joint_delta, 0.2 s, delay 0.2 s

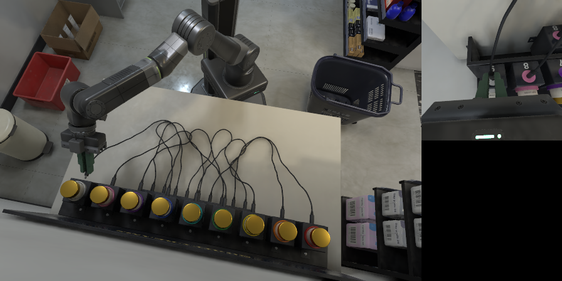R joints 72 48 30 25 65 -36, 329 -740 151, 55 -44 -71, 63 78 1, 10. Torso joints 255. Base. Camera 662 -495 882, -30 17 -94, 47 88 1

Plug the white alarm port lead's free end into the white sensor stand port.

R490526458492509515490 B500500500
